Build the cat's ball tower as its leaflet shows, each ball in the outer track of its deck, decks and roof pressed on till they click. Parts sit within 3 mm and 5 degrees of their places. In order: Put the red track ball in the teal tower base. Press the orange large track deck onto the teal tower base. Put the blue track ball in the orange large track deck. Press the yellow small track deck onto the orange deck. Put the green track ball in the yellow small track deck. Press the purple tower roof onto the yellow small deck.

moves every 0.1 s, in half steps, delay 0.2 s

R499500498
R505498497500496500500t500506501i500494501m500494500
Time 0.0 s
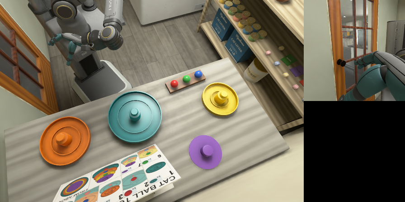C567 R418633355430558458434471569081t513490603i518589604m503590605e461607435

R515498495501490497500t500511501i500489501m500488500
R536498492502480495500t500511501i500488501m500488500
R557502488503470492500t500505500i500496500m500494500
R576506483503462492500t500504500i500496500m500495500
R588508480503456492500t500505500m500498500
R592508478505456491500t501520500i500487500m500493500
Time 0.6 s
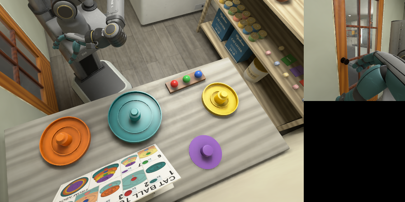C567 R424633354437560451426472561065t513501605i518578606m503578605e460606439

R595508477505454491500t500503500i500499500m500499500
R595508477505454491500t500497500
R598508477505454493500
R597506476505454493500
R599508475507454492500
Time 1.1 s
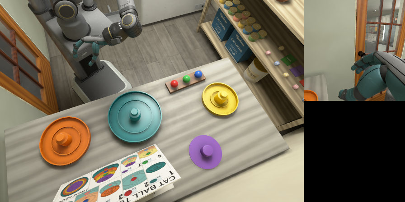C567 R444635349459565436409475533054t513507605i518573606m503574605e458605444

R598508473507454492500
R596508474507454492500
R594508475505454493500
R593508476506454495500
R590508475506454495500
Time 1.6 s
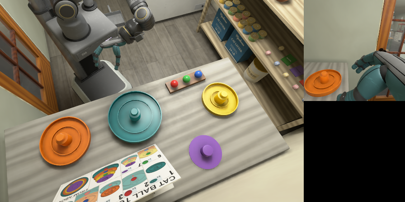C567 R468637343487570430402480498058t513504605i518575606m503575605e458604444

R588508476506452495500
R585508475506452495500
R583508478506452495500
R578510478507452497500
R575512480507452497500
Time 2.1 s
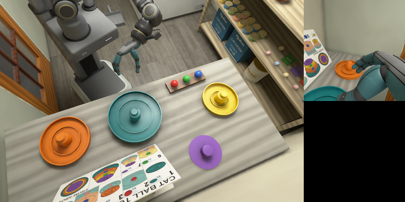C567 R485639339509573432407483469058t513504605i518575606m503575605e457602442

R568512481507452497500
R566514484507452497500
R561516484505452496500
R557518486505452496500
R552520488505452497500
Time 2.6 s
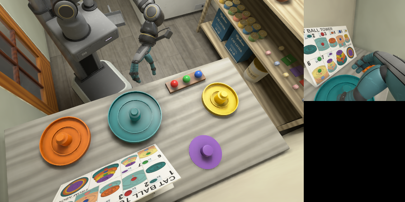C567 R501642336532576443422487439058t513504605i518575606m503575605e456599439

R548520493505452497500
R542524495505452497500
R538526500505452497500
R530530503505452497500
R528532507505452497500
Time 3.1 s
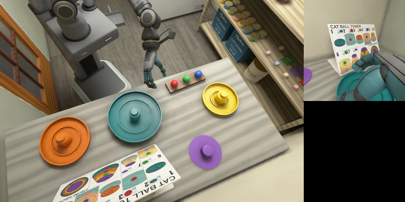C567 R513646335550577460447491416058t513504605i518575606m503575605e453595435

R523536511505452496500
R518540514506452495500
R512544521506452495500
R508550525506452495500
R505556533505450496500
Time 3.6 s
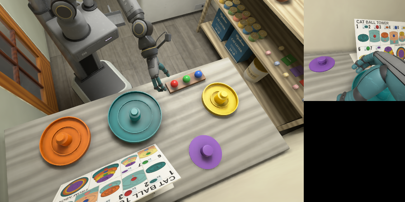C567 R519655338563577485481496402058t513504605i518575606m503575605e447589426

R501562539505450496500
R501566544505454496500
R500568547506460495500
R505564542505470496500e502512463
R507556532505480497500e515518480
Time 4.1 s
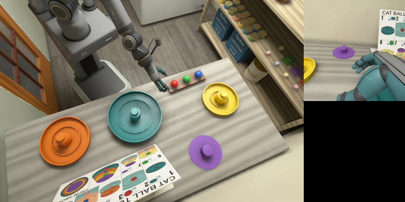C567 R520666346566575506512498401058t513504605i518575606m503575605e441586413

R508540521504488498500
R504522509
hold
hold
hold
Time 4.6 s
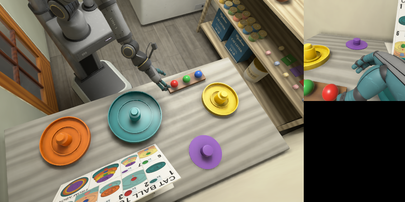C567 R521675351566573516524500403058t513504605i518575606m503575605e443589410

hold
hold
hold
R498500496
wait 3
R509512505t500502500i500498500m500498500
R519526511t500504500
R534546519t501516499i500490500m500494499
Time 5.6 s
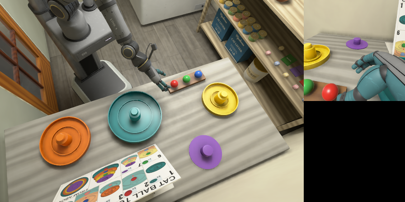C567 R521675351566573516524500403058t513504605i518574606m503575605e443589410

R543556521498500501500t500501500i500499500m500499500
R546558518
R544554514
R536542510
R528532507
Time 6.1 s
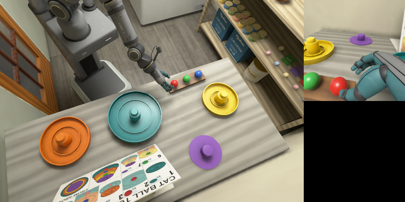C567 R529685355565574516524500403051t513508605i518571606m503572605e453598412

R515518504
hold
hold
hold
Rt500501500i500498500m500497500
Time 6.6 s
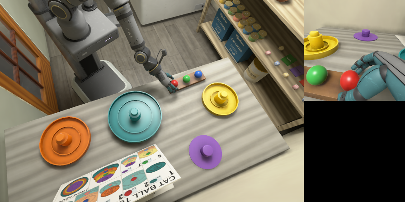C567 R533690356565574515524500403053t513507605i518572606m503572605e456602413

Rt500507500i500492500m500492500
Rt500510500i500489500m500488500
Rt500510500i500489500m500489500
Rt500503500i500494500m500495500
Rt500506499i500495499m500498499
Rt502523494i499485496m500493497
